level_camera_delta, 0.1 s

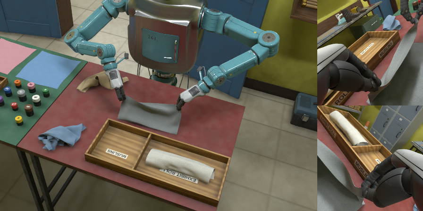R -99 1156 1210, 27 96 -9, 16 -13 -98, 0, tips 13 45 122, 21 56 125, 4 53 124. L 164 1149 1157, -32 94 12, 74 16 65, 0, tips 12 -46 125, 22 -48 125, 4 -51 127. Base. Camera 2025, 4 70 71, 100 -6 0

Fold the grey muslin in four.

R502510512495497504500t503507497i500493497m500500500 L503512512491506501501t504484495i498510496m501509496
